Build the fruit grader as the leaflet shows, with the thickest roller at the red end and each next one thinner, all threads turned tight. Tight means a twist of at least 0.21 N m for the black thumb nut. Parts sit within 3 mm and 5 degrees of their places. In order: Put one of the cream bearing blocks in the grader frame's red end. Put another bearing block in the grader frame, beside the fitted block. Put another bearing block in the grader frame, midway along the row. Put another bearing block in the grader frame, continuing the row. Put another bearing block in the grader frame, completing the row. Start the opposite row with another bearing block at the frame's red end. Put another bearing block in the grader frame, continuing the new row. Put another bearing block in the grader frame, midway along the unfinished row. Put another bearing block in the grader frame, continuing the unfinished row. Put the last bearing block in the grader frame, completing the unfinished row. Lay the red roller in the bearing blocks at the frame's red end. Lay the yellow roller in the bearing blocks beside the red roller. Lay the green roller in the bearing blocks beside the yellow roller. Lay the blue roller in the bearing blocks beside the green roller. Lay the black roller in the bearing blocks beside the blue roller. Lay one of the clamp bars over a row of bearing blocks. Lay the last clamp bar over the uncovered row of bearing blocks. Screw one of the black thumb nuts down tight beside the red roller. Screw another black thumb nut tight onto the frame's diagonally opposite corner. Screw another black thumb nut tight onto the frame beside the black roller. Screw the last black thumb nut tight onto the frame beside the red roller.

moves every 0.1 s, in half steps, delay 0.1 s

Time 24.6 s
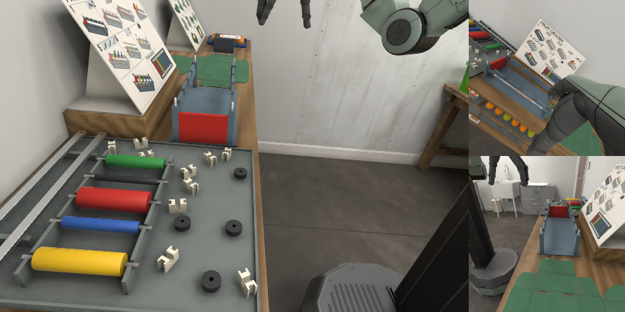C534 R538533487500600500400500500115t519487648i527625649m505626650r484626645e604526431

hold
Rm500498500
Ri497500500m500477498r500488501
Ri495500500m501448482r500451492
Ri493500499m502436455r502430465
Rm502455450r503441438
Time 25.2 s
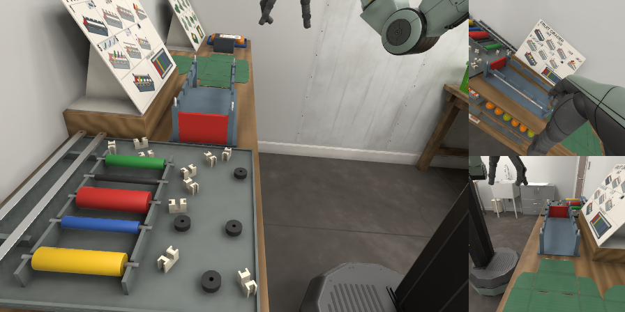C534 R538533487500600500400500500098t519487648i523624649m506584639r483591643e604526431

Rm502481465r503474446
Rm501496487r501495471
Rm500498492r500500491
Ri500501500m500500494
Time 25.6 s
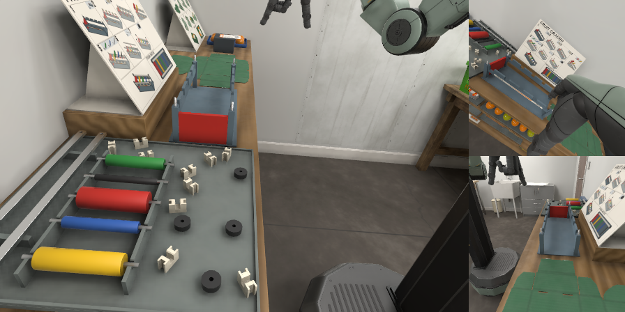C534 R538533487500600500400500500081t520487647i520621650m508553595r486548581e604526431

R500498500t500503501i500497500m500500496
R500496500t500507501i500493500
R500494500t500510501i500491500
Rt500511500i500491500
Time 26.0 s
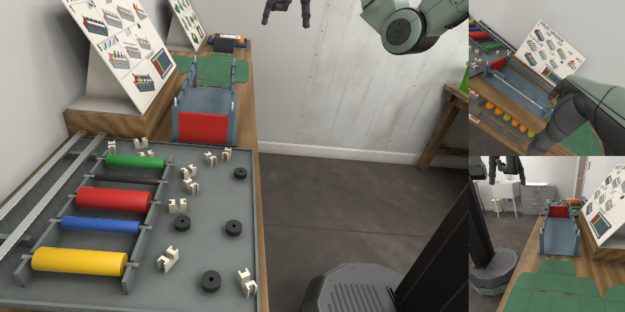C534 R538533487500600500400500500072t520492649i520615650m508553590r487548580e604525432

Rt500510500i500490500
Rt500510500i500490500
Rt500510500i500489500
Rt500511500i500489500
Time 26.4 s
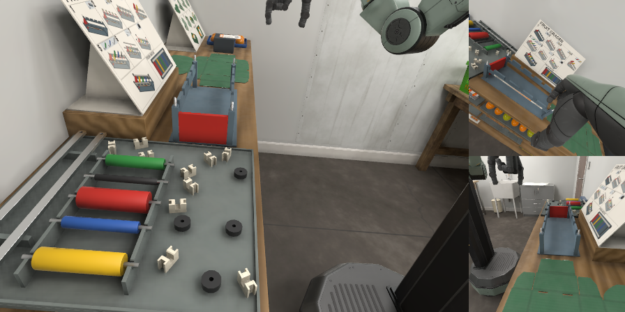C534 R538533487500600500400500500053t520505649i520602650m508553590r487548580e603525432

Rt500511500i500489500 B507500500
Rt500510500i500490500 B519500500
Rt500510500i500490500 B532500500
Rt499510500i500489500 B542500500
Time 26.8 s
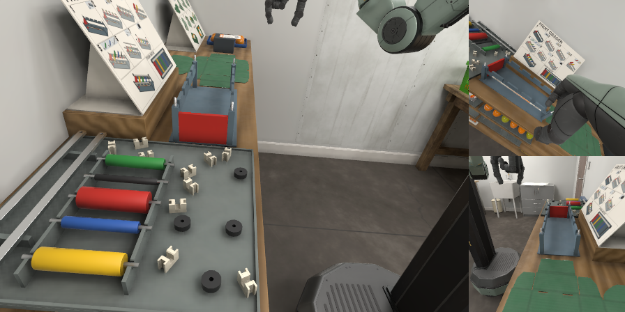C534 R534532487499600500400499500033t520518649i520589650m508553590r487548580e600525432

Rt500510500i500493500 B548500500
Rt500510500i500495500 B549500501
Rt500501500i500497500 B544500501
Rt501507498i502488497m500500498r500500498 B536500500
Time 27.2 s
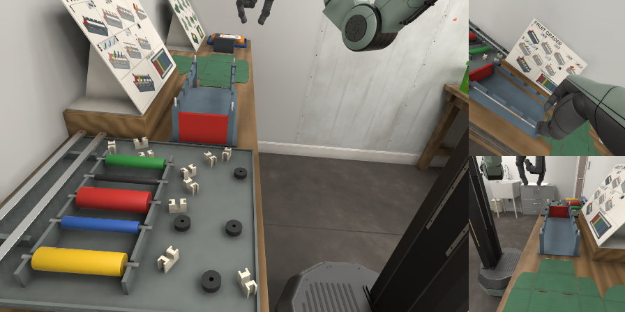C534 R511533487500600500400500500017t519530649i520580650m508553590r487548580e580525432

Rt500502500i500498500m500499500r500501500 B524500500
Rt500504500m500500501r500500501 B510500500
Rt499499501i499504501m500500501
Rt500509498i501492498m500500498r500500499
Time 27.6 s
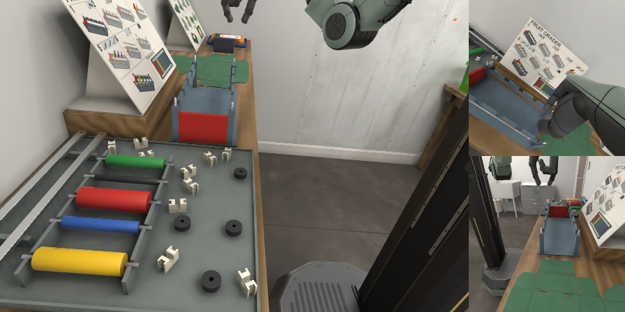C534 R502533487501600500400501500012t520534649i521577650m508552590r487548580e568525432

Rt500501500i500501500m500500499r500500499
Rr500500501
Rt500497501i499505501m500500501r500500501
hold
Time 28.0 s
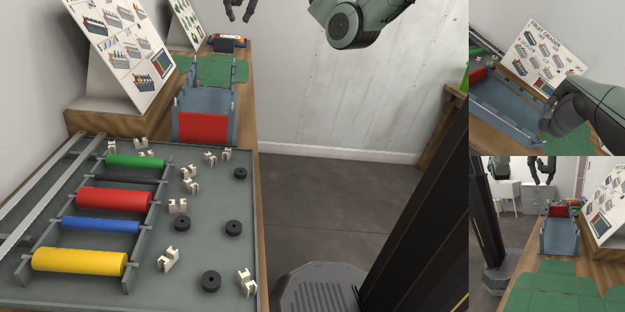C534 R503533487500600500400500500010t519536648i521577650m508552589r487548580e569525432

hold
hold
hold
R494510481500498500500
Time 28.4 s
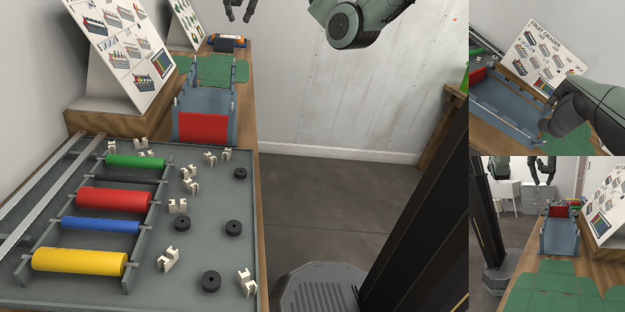C534 R504532487500600500400500500011t519535649i521577650m508552589r487548580e569525432

R491520458500496500500
R488530431500492500500
R486536412500488500500
R481544397500484500500
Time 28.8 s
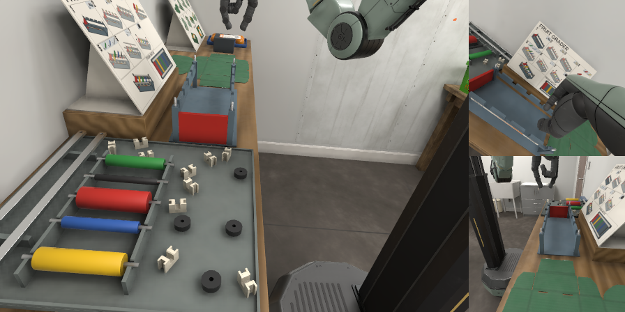C534 R501538476500600500400500496011t519535649i521577650m508552589r487548580e570529426

R477548388500480500500
R479550385498476501500
R479552385498474501500
R479552387498474501500
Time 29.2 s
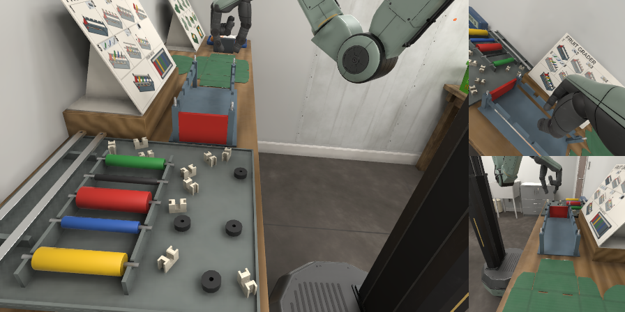C534 R497548451500600501402500480011t519535649i521577650m508552589r487548580e573537410

R480550384497474499500
R480550384498474501500
R479552385498472501500
R479552385498472501500
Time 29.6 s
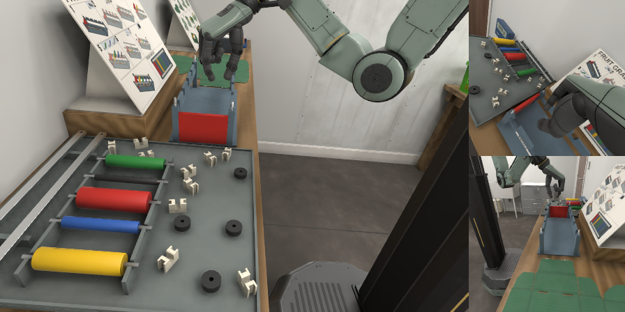C534 R492560426500600501408500460011t519535649i521577650m508552589r487548580e577541397

R479550385498474501500
R479550385498476501500
R479552385498476501500
R477552386498478501500
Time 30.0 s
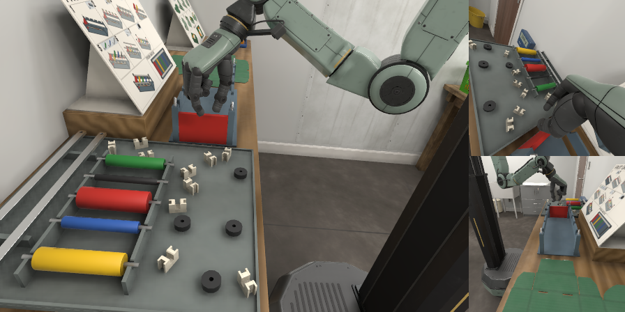C534 R487571400501600501418501443011t519535649i521577650m508552589r487548580e581543388

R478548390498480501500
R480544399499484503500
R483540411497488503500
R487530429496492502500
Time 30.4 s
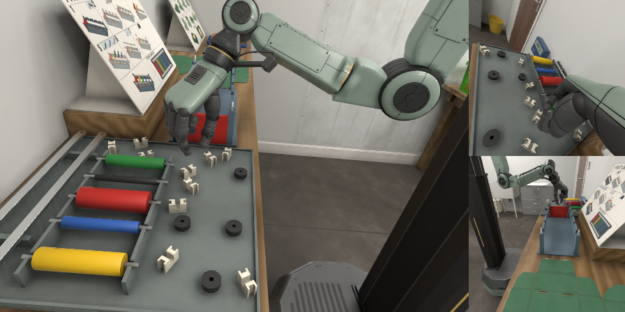C534 R483582377501600501427501432011t519535649i521577650m508552589r487548580e583544383

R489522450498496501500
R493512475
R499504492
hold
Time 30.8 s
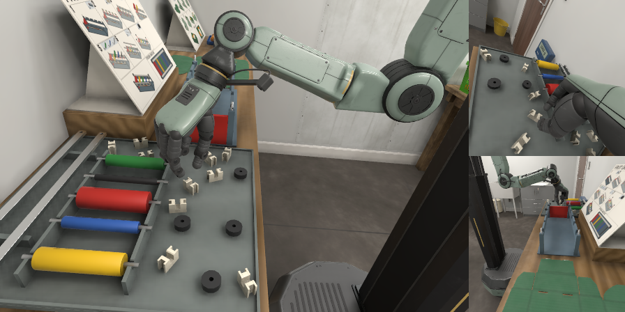C534 R481586367501600501429501430011t519535649i521577650m508552589r487548580e583544381

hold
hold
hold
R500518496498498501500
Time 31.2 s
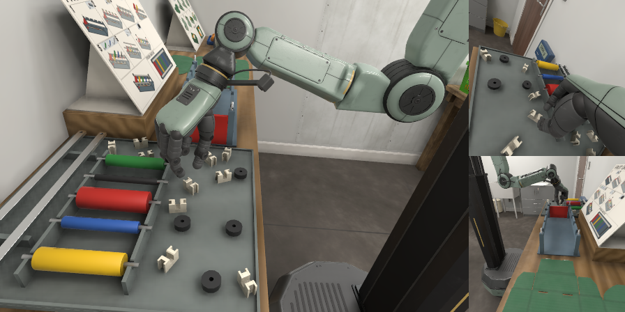C534 R481586367500600500429500430011t519535649i521577650m508552589r487548580e583544381

R503538492498496501500
R505542491
R503536492501498502500
R502522495
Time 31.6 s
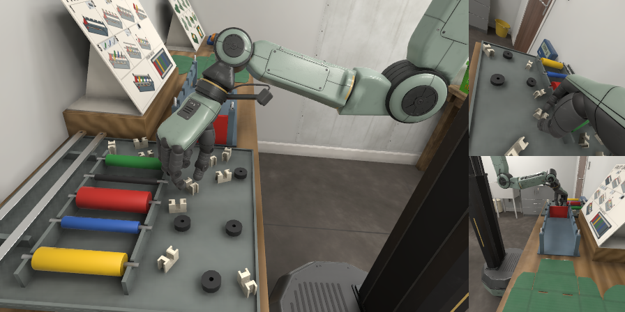C534 R482593366500600499430500428011t519535649i521577650m508552589r487548580e584544381

R502506499500500500500
R500500500
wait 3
Rt500504500i500497500
Rt500506500i501496500
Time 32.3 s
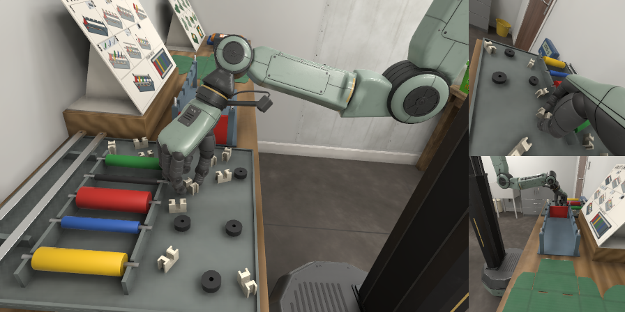C534 R482595365500600500431500428010t519535649i521577650m508552589r487548580e585544381

Ri501495500
Rt500505500i501495500
Rt500504500i500496500
Rt500500499i500499500
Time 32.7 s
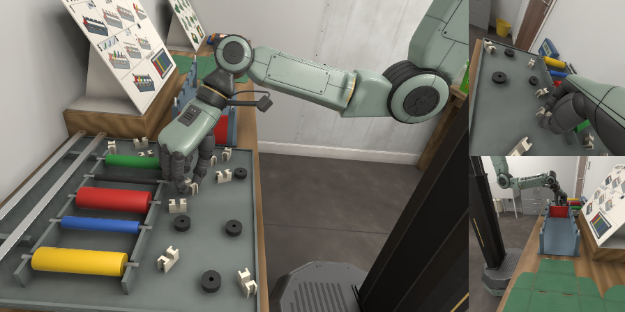C534 R482595365500600500431500428002t520541649i522572650m508552589r487548580e585544381

Rt500505498i500495498m500500499r500500499
Rt501509497i502491497m500500496r500500496
Rt501513496i502489496
Rm500500496r500500496
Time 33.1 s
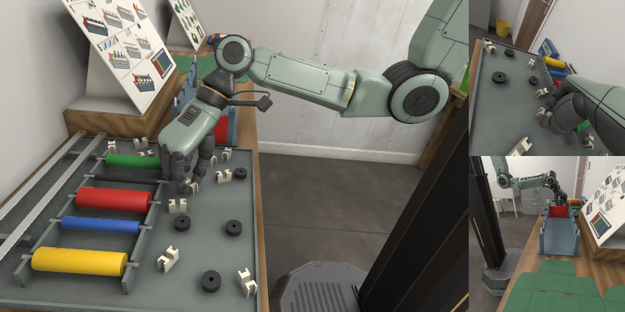C534 R482595365500600500431500428000t519542648i522570650m508552587r487549577e585544381

R500490500m500500496r500500497
R501472502i501489497m500500496r500500497
R497452512500506500500t502511497m500500496r500501497
R492436527500514500500m500500496r500501497
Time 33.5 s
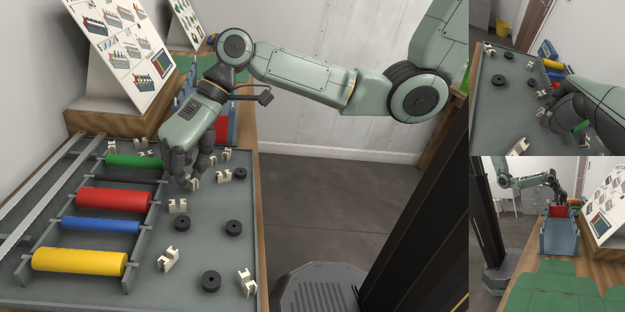C534 R482591366500600500430500429000t519543648i521570650m508553582r487549573e585544381

R487432549498526501500
R479438577499538503500m500500497r500501497
R474444596501546502500
R475450603501550502500i502489496m500501498r500501497
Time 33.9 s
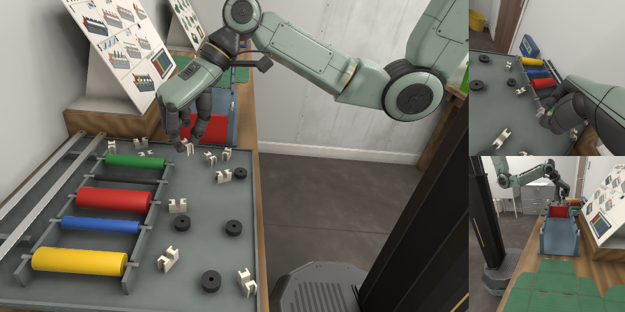C534 R478576379498600499415498447000t519543648i521570650m508553578r486550570e583544382

R473454603499552503500
R471454604499552503500
R473456603501548502500
R473460603501544502500
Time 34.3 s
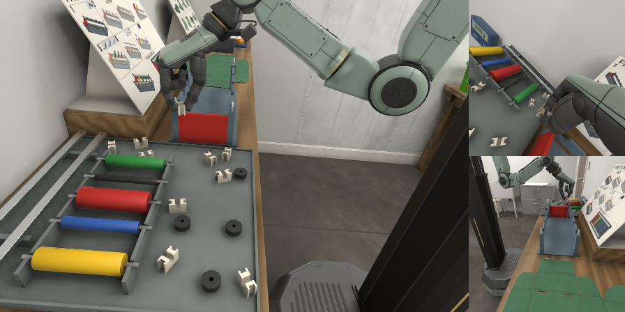C534 R472566402496600499402496483000t519542648i522570650m508554577r486551567e579543386

R475478594501536502500
R479506577503524501500
R486530552503514501500
R492542523
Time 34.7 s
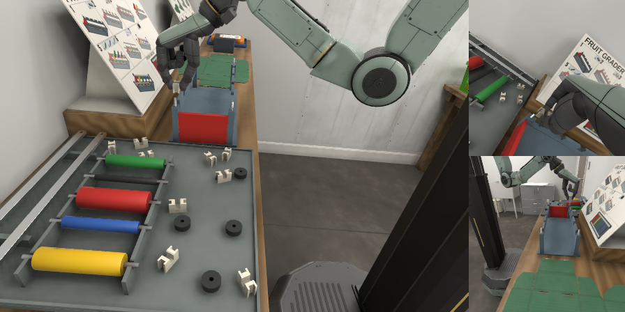C534 R467563421495600499400495507000t519542648i522570650m508554577r486551567e573541391

R500536504
R502518499
hold
hold
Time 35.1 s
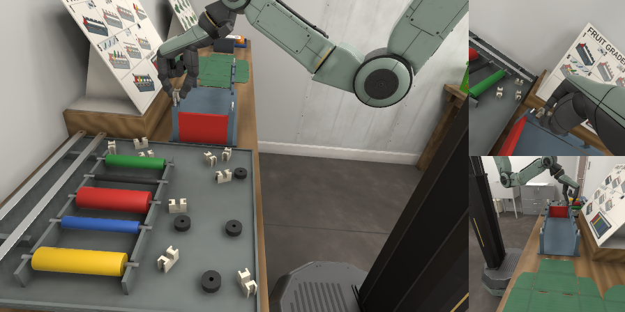C534 R467569423495600500400495508000t519542648i522570650m508554577r486551567e574542391

hold
R500502500500502500500
R500504500499504498500
R502506499
R500508500
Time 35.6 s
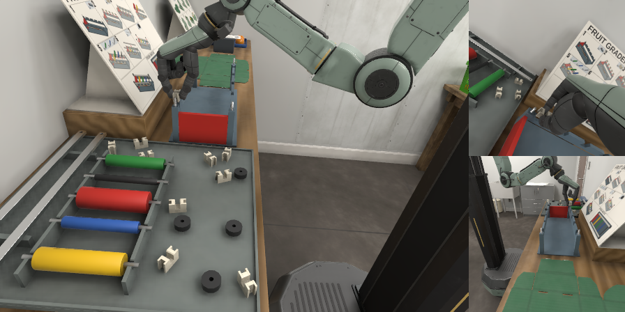C534 R467570423495600500401495510000t519542648i522570650m508554577r486551567e574542391

R500512500
R500512500
R500510500
R500510500
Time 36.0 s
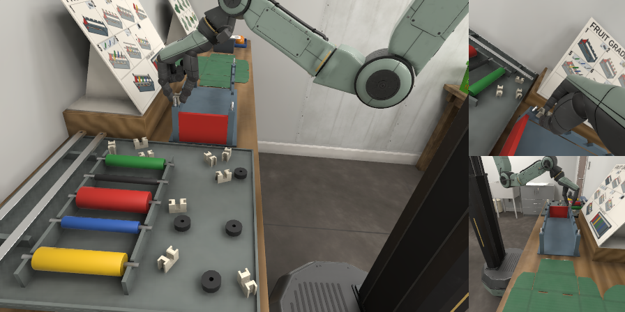C534 R467572423495600500401495510000t519542648i522570650m508554577r486551567e575542390

R500510500
R500510500
R500510500
R500512500
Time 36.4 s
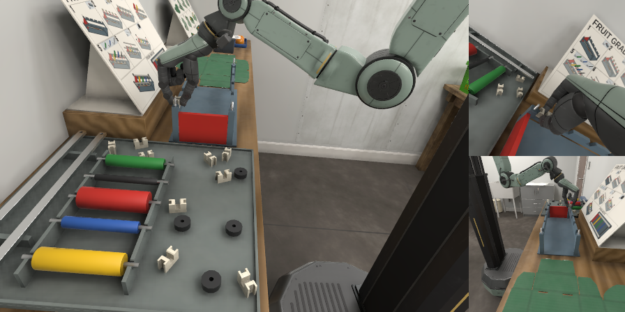C534 R467575423495600500401495510000t519542648i522569650m508554577r486551567e575542390

R500512500
R500510500
hold
hold
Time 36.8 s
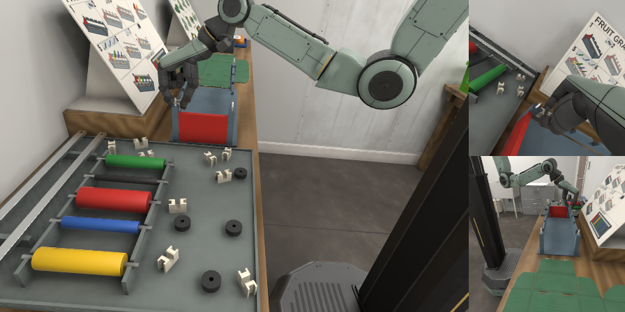C534 R467577423495600500401495510000t519542648i522569650m508554577r486551567e576542390

Rt502506498i501495498
Rt500499500i500499500
Ri500501500
hold
Rt500499500i500501500
Rt500499500i500501500
Rt500495500i499505500m500500501r500500501
Rt500494500i499506500m500499506r500498506
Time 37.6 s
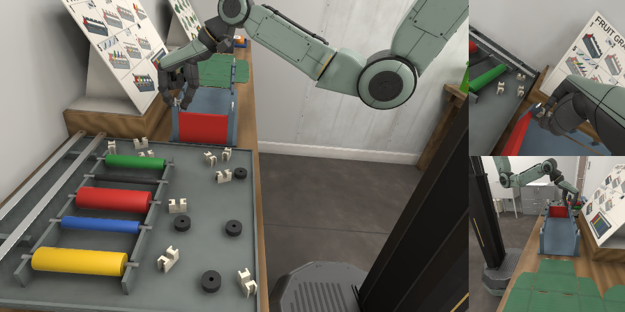C534 R467577423495600500401495510004t519539648i522572650m508554577r486551567e576542390

Rt500496500m500499505r500499506
Rm500497506r500499507
R500488500m500498505r500499506
R500468500500498500500r500499505
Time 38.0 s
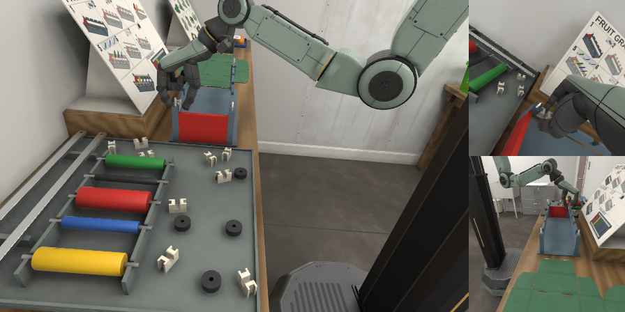C534 R467577423495600500401495510010t519535648i521578650m508551583r487549575e576542390

R504442494500490500500m500500503r500500503
R510418487499476498500m500501502r500500502
R526436465501460497500m500501502
R549490433500446496500m500501502
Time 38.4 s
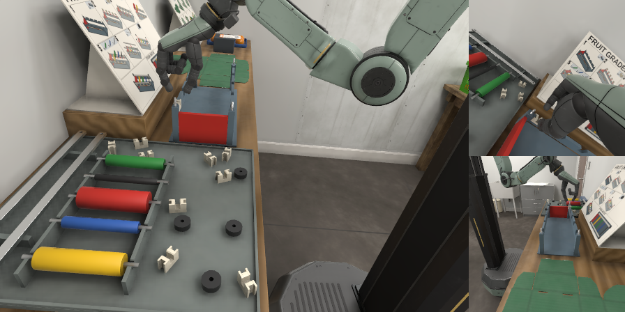C534 R469563421495600500400495497011t519535648i521578650m508551587r487548579e573541392

R565538413500438496500
R568560410500438496500m499501502
R563568418500444496500
R552570429500454496500m500501501
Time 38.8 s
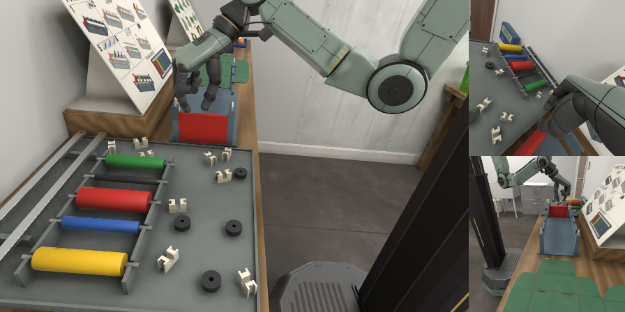C534 R483571403498600500411499454011t519535648i521578650m508552589r487548580e580543388

R539564448498470496500
R522556471497486499500
R510540487
R505520496499498498500
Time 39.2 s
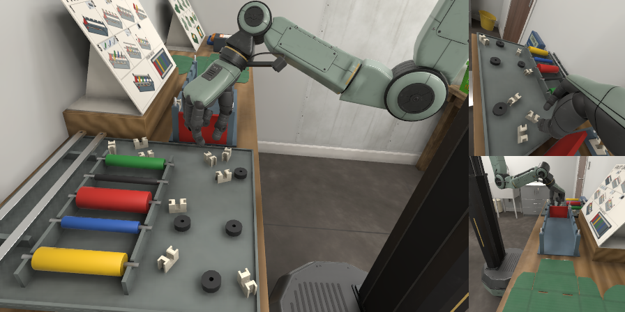C534 R490584393500600500422500438011t519535648i521578650m508553590r487548580e588545384

hold
hold
hold
R500518496501484502500
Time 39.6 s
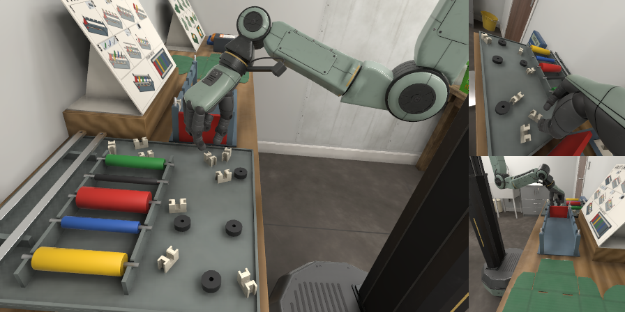C534 R490586393500600500422500437011t519535648i521578650m508553590r487548580e588545384

R501538493501470502500
R503544492500472500500
R501536493499482498500
R500520496
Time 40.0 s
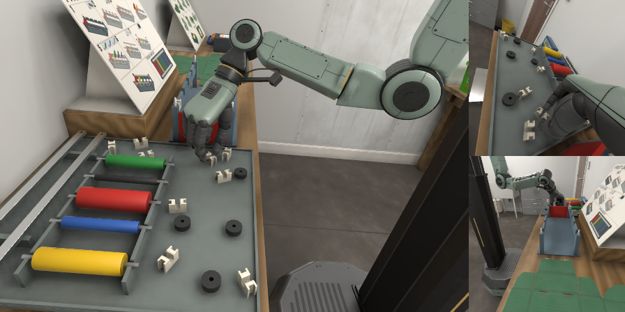C534 R490593392500600500434500425011t519535648i521578650m508553590r487548580e586544385

R501506497500498500500
hold
hold
Rt501501500i500499500
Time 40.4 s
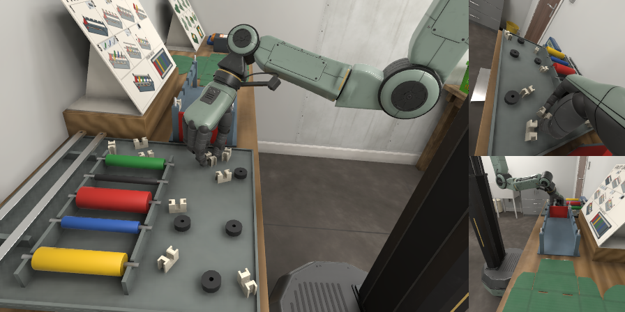C534 R490595391500600500436500423011t519535648i521578650m508553590r487548580e585544385

Rt500504500i500496500
Ri500496500
Rt500504500i500495500
Rt500503500i500495500
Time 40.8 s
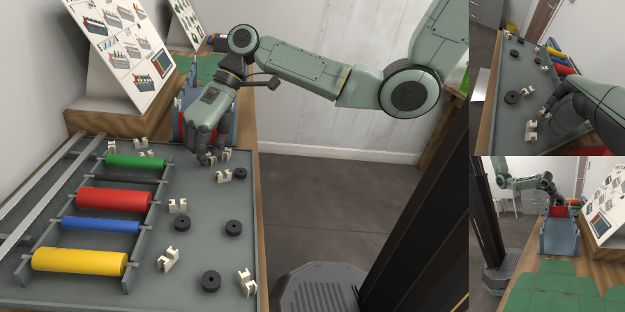C534 R490595391500600500436500423006t519538648i521574650m508553590r487548580e585544385

Rt500503500i501495500
Rt500504500i501495500
Rt501503499i501496499m500500499r500500499
Rt501508498i501492497m500500496r500500497
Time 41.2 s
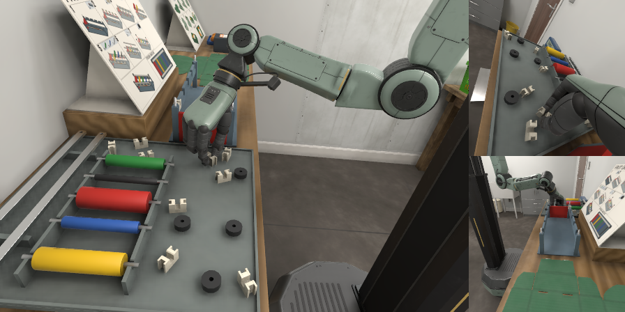C534 R490595391500600500436500423003t519540649i522571651m508553590r487548580e585544385

Rt502512496i502488495r500500496
R500496500m500500496r500500496
R500478500t502513496m500500496r500500497
R499454503498504501500t502508498i501493498m500500496r500500497
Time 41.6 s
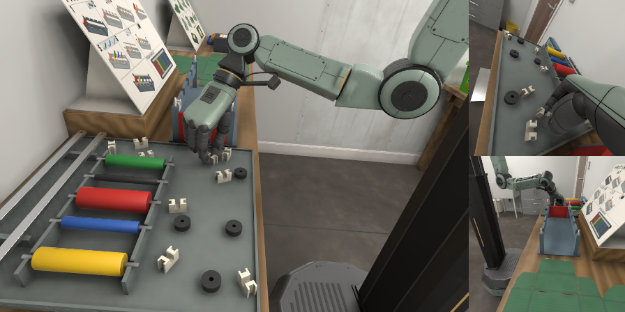C534 R490594391500600500436500423000t519542648i522569650m508553585r487548575e585544385

R495426509498516501500t502504499i500496499m500500496r500500497
R492408521501528502500t502505499i500495499m500500496r500501497
R477414553499542503500m500500496r500501497
R463430586498554501500t502507498i501493498
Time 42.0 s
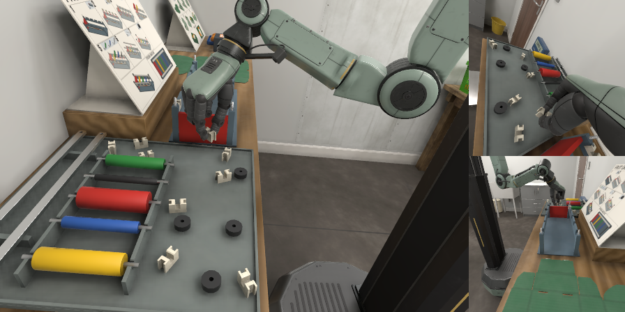C534 R489577395498600500425499434001t519541648i521570650m508553580r487549571e585544385

R451452608499560503500t502508498i501492498m500501497r500501498
R446470617499564503500t502510497i502491497r500501498
R447480619499562503500t502511497i502490497r500501498
R449480618502556504500t502512497i502488496r500502498
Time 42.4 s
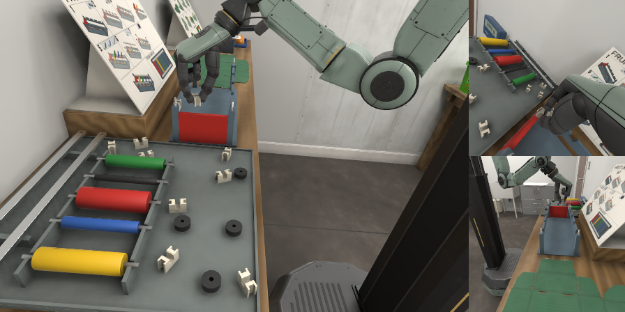C534 R478568419497600499403497475001t519541648i522569650m508554576r487550569e578543391

R453486608502546504500i501489496
R459496592502534504500
R471516565503520501500
R485530535503508501500
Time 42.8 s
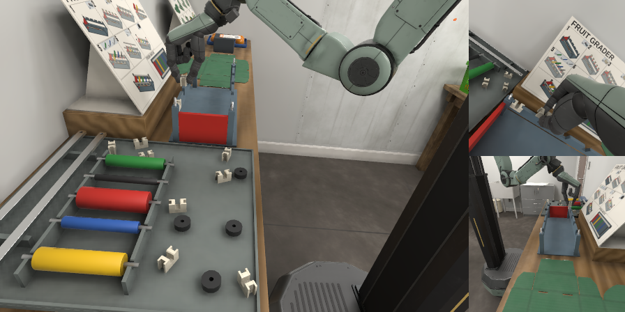C534 R468566441495600499400495506001t519542648i522569650m508554576r487552567e570539399

R495522513
R499508503
Rt503510497i501491497m500500499
Rt503506498i501495498
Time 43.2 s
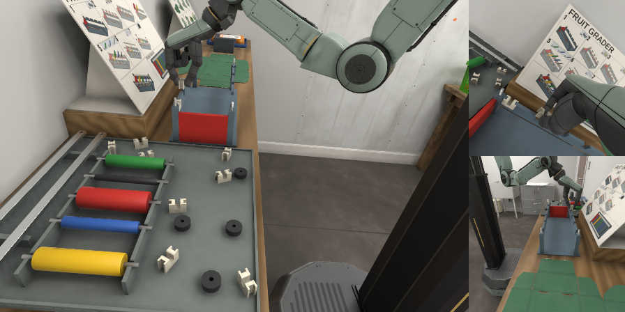C534 R467569444495600500400495508001t519542648i522569650m508554576r487552567e569538400

Rt503505499i501496499m500500501r500499501
R500502500t502504499r500499502
R501504502498498501500m500499502
R501506502
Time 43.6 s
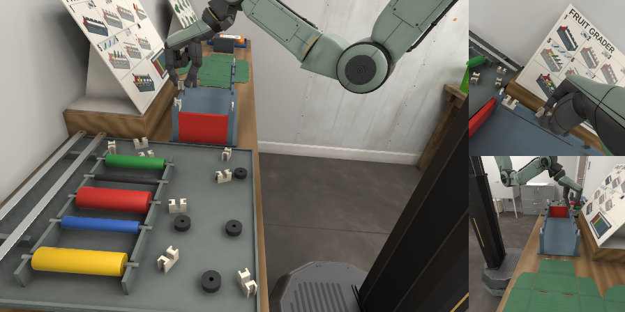C534 R467570444495600500400495507001t520542648i522570650m508554577r487551569e569539400

R501508502
R500512500
R500512500
R500510500
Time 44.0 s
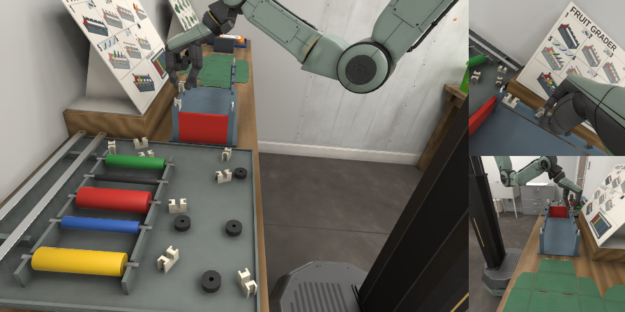C534 R467572444494600499400494507001t520541648i522570650m508553578r487551569e569539400

R499512498t501506498i500494498
R499514498t502507498i501493498m500501500
R500500500t502509497i501492497m500501499r500500499
R499498498t502511497i501491497
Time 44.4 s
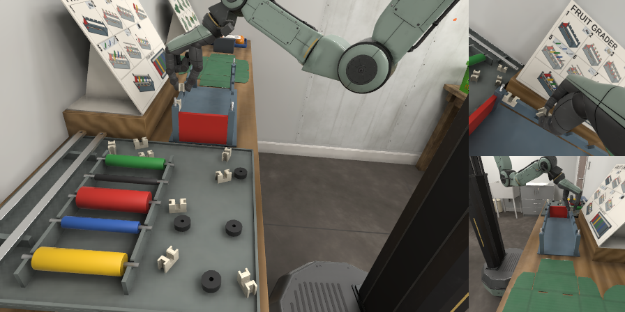C534 R467573444494600499400494507001t520541648i522570650m508553578r487551569e569539400

Rt502510497m500500499
Rm500500499r500501499
hold
R499502498
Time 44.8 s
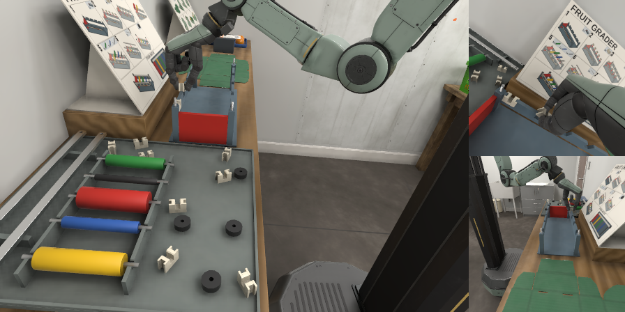C534 R467572444494600499400494507001t520542648i522569650m508554576r487552568e569539400

hold
R501496497t502512497i502489497
R501488497
R499484498t502509497i502490497
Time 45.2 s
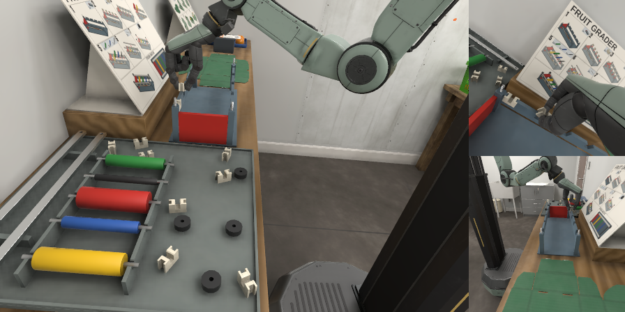C534 R467572444494600499400494507000t520542648i522569650m508554576r487552567e569539400

R500482500t502505499i501494498
R500486500499500498500t501504499i500495498m500500501r500499501
hold
Ri500496499m500499502r500499502
